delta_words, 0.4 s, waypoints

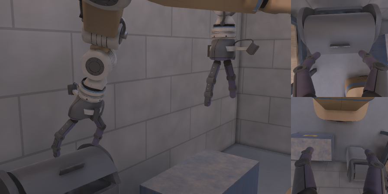R 198 126 746, 0 100 0, -64 0 -77, 126, tips 0 -74 146, 0 74 147. L -172 244 700, -30 91 28, 68 0 74, 97, tips 0 57 146, 0 -57 146. Camera 799, 0 17 99, 100 0 0

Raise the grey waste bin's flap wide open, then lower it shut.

R right 0 tipaway 0 L left 12 down 42 away 12 close 6t500498500i500503500
